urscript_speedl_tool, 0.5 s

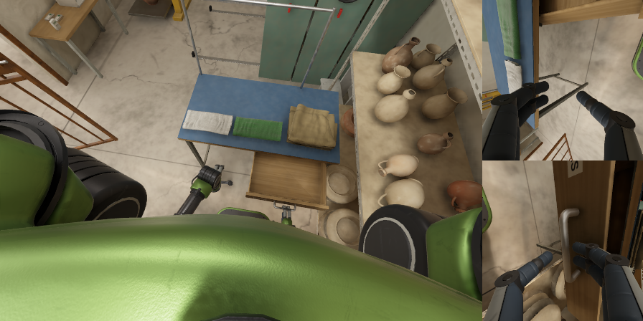R 250 1073 95, 12 66 74, 11 -75 65, 30, tips 0 -24 145, 12 23 146, -12 23 147. L -112 914 274, 10 79 61, -12 61 -78, 42, tips 0 30 146, 12 -29 147, -12 -29 146. Base. Camera 1800, 0 93 36, 100 0 0

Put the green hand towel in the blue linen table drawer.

speedl(in_tool([-0.001, 0.034, -0.045, 0.22, 0.00, 0.00]), a=5) # right
rq_move(192) # right
set_thumb([0.000, -0.002, 0.000]) # right
set_index([0.000, 0.002, 0.000]) # right
set_middle([0.000, 0.002, 0.000]) # right
speedl(in_tool([0.000, 0.000, 0.000, 0.00, 0.00, 0.00]), a=5) # left
rq_move(170) # left
set_thumb([0.000, 0.000, 0.000]) # left
set_index([0.000, 0.000, 0.000]) # left
set_middle([0.000, 0.000, 0.000]) # left
set_base([0.000, 0.000, 0.000])
